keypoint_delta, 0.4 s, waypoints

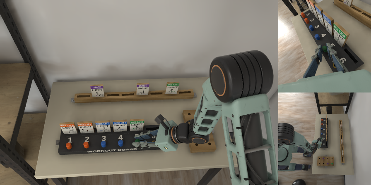R 28 880 414, -69 70 19, 27 0 96, 18. Base. Camera 1757, 3 80 60, 100 -3 0

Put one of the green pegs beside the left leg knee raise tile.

R500500500497500487504500513 B500500500
